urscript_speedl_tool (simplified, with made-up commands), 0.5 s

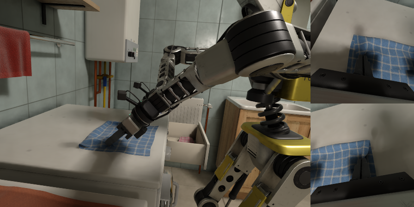R -101 252 749, -71 71 3, 4 0 100, 2. L -119 252 557, -70 71 11, 16 0 99, 2. Base. Camera 1120, 2 22 98, 100 -8 0

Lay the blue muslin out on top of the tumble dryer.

right: speedl(in_tool([0.000, 0.005, 0.000, 0.00, 0.01, 0.00]), a=5)
right: rq_move(229)
left: speedl(in_tool([0.000, -0.004, 0.000, 0.00, 0.00, 0.00]), a=5)
left: rq_move(231)
set_base([0.000, 0.000, 0.000])
